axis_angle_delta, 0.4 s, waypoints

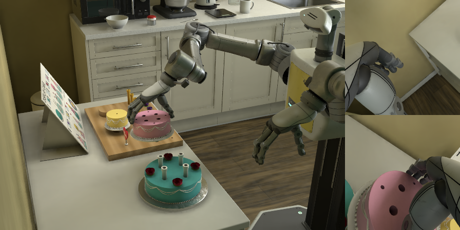R 703 -15 210, 0 0 -100, 100 1 0, 104, tips 7 -23 127, 25 128 125, 7 130 125, -12 128 122. L 463 500 343, 0 0 -100, -100 0 0, 104, tips 9 10 133, 25 -112 135, 6 -113 135, -11 -113 131. Base. Camera 956 1390 947, -20 -87 -45, -97 23 -1

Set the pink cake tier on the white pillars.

right position: -2.1 8.7 0.0; rotation: -0.03 0.02 1.00 2.8; gripper: 10.3; thumb: -0.3 1.2 0.5; index: -0.1 -0.6 0.2; middle: 0.0 -0.7 0.2; ring: 0.1 -0.2 0.1
left position: 0.0 -0.1 0.1; rotation: 0.29 0.95 -0.13 0.4
base: 0.0 0.1 0.0
